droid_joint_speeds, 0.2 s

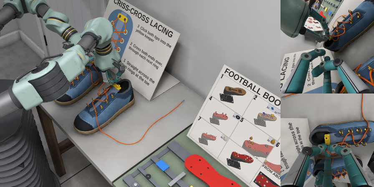R joints 112 -4 -104 64 -99 95 34, 564 93 135, 15 5 -99, -99 -5 -16, 0, tips 0 -10 147, 5 5 145, -4 5 146. L joints 86 69 -82 130 -127 40 -101, 518 173 154, 65 -62 -44, -76 -45 -48, 21, tips 0 -28 103, 12 -7 147, -12 -7 147. Torso joints 204. Base. Camera 543 -878 1000, 9 71 -70, 99 -13 0

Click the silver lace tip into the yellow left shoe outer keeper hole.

[0.00, 0.00, 0.00, 0.00, 0.00, 0.00, 0.00, 0.93, 0.000, -0.073, 0.010, 0.052, 0.029, 0.008, -0.062, 0.031, 0.012, 0.00, 0.00, 0.00, 0.00, 0.00, 0.00, 0.00, 0.85, 0.000, 0.000, -0.006, 0.000, 0.000, 0.000, 0.000, 0.000, 0.000, 0.000, 0.000, 0.000, 0.00]
